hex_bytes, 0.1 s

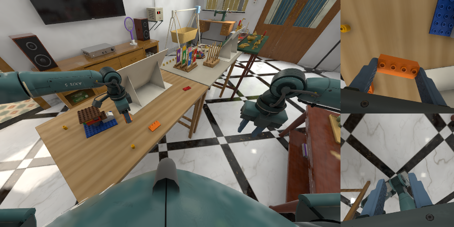R 299 364 256, 0 100 -1, 91 0 -43, 39. L -216 413 383, 1 100 1, -51 -1 86, 63. Base. Head -1 46. Camera 509, 0 72 69, 100 0 0

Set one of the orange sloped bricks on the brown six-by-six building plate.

800800800800800800A6490285D77C7F980B7DA859800800800800800
